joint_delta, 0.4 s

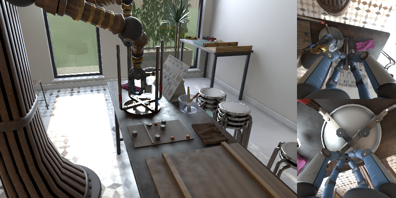R joints -5 71 -109 69 78 -66 -122, 607 192 109, -1 0 -100, -93 -36 1, 24, tips 0 -21 178, 22 0 178, 0 22 178, -22 0 178. L joints 66 85 -90 122 86 -93 21, 571 314 424, 0 0 -100, -82 57 0, 14, tips 0 16 179, 17 0 178, 1 -17 180, -17 0 179. Torso joints 501. Base. Camera 301 -1199 685, 24 88 -40, 96 -26 1

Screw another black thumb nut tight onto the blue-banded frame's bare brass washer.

R463488509449504508399485t500512493i480500489m500481489r520498489 L499500500500501499500486t500485491i478500487m498524486r523501486 B500500500
